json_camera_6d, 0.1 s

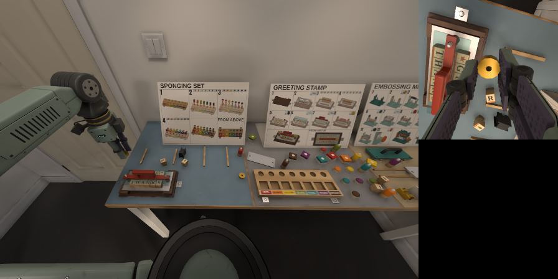R -319 43 515, -1 69 72, -25 -70 67, 23. Base. Head 0 46. Camera 539, 0 -70 -72
{"arm": {"position": [-0.319, 0.043, 0.515], "rotation": [-0.969, 0.174, -0.176, -0.247, -0.701, 0.669], "gripper": 0.023}, "base": [0.000, 0.000, 0.000], "head": [-0.001, 0.799]}

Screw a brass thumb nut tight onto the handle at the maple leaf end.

{"arm": {"position": [-0.316, 0.072, 0.491], "rotation": [-0.802, 0.429, -0.416, -0.598, -0.576, 0.557], "gripper": 0.014}, "base": [0.000, 0.000, 0.000], "head": [-0.001, 0.799]}
